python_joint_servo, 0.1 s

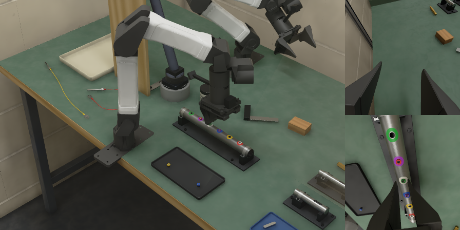R joints 42 2 112 63 93 46, 238 -112 75, 7 -1 -100, 9 100 -1, 20. L joints -54 -48 160 38 36 108, 284 332 134, 83 -23 -51, -41 -87 -27, 75. Camera 1075 -1189 1138, -54 58 -61, 74 67 -1
right.servo_j([0.727, 0.035, 1.962, 1.098, 1.630, 0.811])
right.gripper.move(0.020)
left.servo_j([-0.944, -0.836, 2.785, 0.657, 0.628, 1.890])
left.gripper.move(0.075)

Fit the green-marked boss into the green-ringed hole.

right.servo_j([0.728, 0.041, 1.964, 1.091, 1.630, 0.811])
